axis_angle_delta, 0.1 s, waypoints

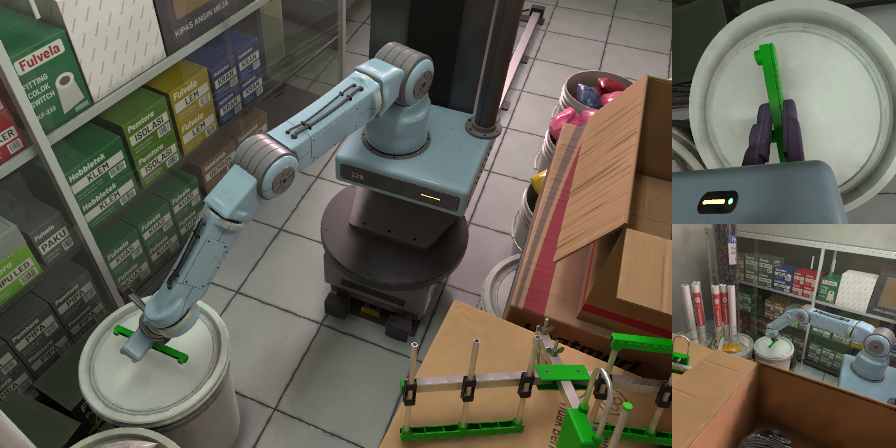R 686 -337 426, 1 -60 -80, -100 -1 -1, 13. Base. Camera 1129 329 1487, -62 -29 -73, -41 91 -1

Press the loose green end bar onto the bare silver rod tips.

position: 0.0 0.0 1.9; rotation: -0.01 0.64 -0.77 0.1; gripper: 0.0
base: 0.0 0.0 0.0
